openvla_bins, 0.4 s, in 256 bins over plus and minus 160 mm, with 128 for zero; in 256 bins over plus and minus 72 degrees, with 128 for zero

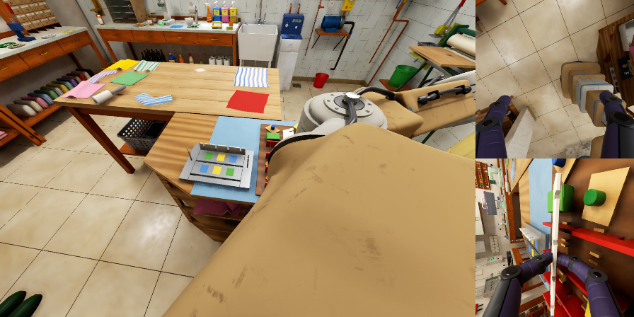R 243 -64 686, -85 23 47, 50 61 61, 0, tips 0 -9 146, 0 8 144. L -443 305 38, 0 64 77, 50 -66 55, 126, tips 0 75 146, 0 -74 147. Base. Head -60 50. Camera 565, 0 -64 -77

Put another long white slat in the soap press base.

128 118 116 127 132 125 0 128 128 128 128 129 129 128 128 128 128 128 128 255 128 128 128 128 128 128 128 128 128 128 128
